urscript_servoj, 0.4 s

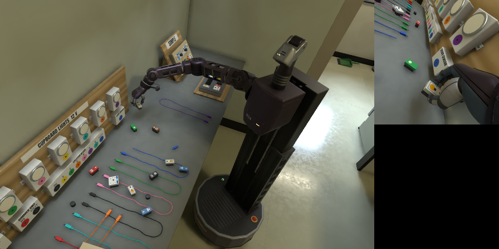R joints 27 76 -35 63 99 -44 -30, 461 -552 106, 0 0 -100, 100 4 0, 18, tips 13 25 104, 20 55 105, 6 55 105, -8 34 49, -18 33 44. Torso joints 742. Base. Camera 858 475 1026, -43 -57 -70, -85 52 10
servoj([0.4762, 1.3253, -0.6117, 1.1027, 1.7351, -0.7754, -0.5235])
rq_move(199)
set_thumb([0.013, 0.025, 0.104])
set_index([0.020, 0.055, 0.105])
set_middle([0.006, 0.055, 0.105])
set_ring([-0.008, 0.034, 0.049])
set_little([-0.018, 0.033, 0.044])
set_torso([0.742])
set_base([0.000, 0.000, 0.0000])

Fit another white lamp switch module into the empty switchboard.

servoj([0.4881, 1.3420, -0.6049, 1.1179, 1.7334, -0.7990, -0.5090])
rq_move(246)
set_thumb([0.014, 0.035, 0.101])
set_index([0.019, 0.049, 0.103])
set_middle([0.005, 0.050, 0.103])
set_ring([-0.009, 0.035, 0.047])
set_little([-0.018, 0.035, 0.043])
set_base([0.000, 0.000, -0.0002])
